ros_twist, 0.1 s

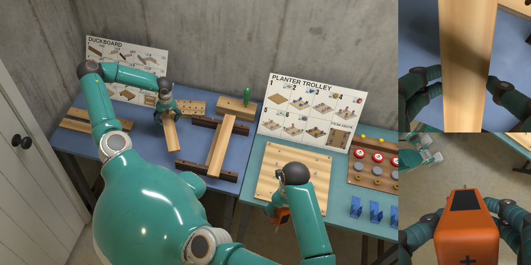R 257 -300 392, 3 0 -100, 89 -46 2, 35, tips 0 -25 144, 12 27 146, -12 28 146. L 363 391 106, -1 -1 -100, 85 -53 0, 45, tips 0 31 145, 12 -31 146, -12 -31 146. Base. Camera -256 -487 1483, 40 43 -81, 73 -69 -1

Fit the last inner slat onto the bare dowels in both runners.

right_twist: {linear: {x: 0.000, y: 0.000, z: 0.000}, angular: {x: 0.00, y: 0.00, z: 0.00}}
right_gripper: {position: 0.020}
right_thumb: {thumb_x: 0.000, thumb_y: 0.000, thumb_z: 0.000}
right_index: {index_x: 0.000, index_y: 0.000, index_z: 0.000}
right_middle: {middle_x: 0.000, middle_y: 0.000, middle_z: 0.000}
left_twist: {linear: {x: 0.093, y: -0.235, z: 0.031}, angular: {x: 0.06, y: -0.01, z: -0.71}}
left_gripper: {position: 0.030}
left_thumb: {thumb_x: 0.000, thumb_y: 0.000, thumb_z: 0.000}
left_index: {index_x: 0.000, index_y: 0.000, index_z: 0.000}
left_middle: {middle_x: 0.000, middle_y: 0.000, middle_z: 0.000}
cmd_vel: {linear: {x: 0.000, y: 0.000}, angular: {z: 0.00}}
